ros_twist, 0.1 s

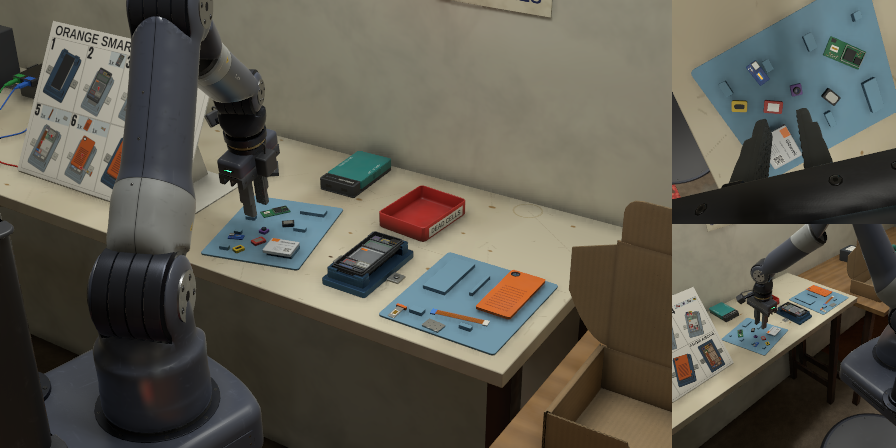R 476 287 80, 16 10 -98, 95 25 18, 26. Camera -560 -1029 963, 59 64 -49, 72 -69 -4

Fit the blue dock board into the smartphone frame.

twist: {linear: {x: -0.016, y: 0.066, z: -0.078}, angular: {x: -0.29, y: 0.43, z: 0.58}}
gripper: {position: 0.026}
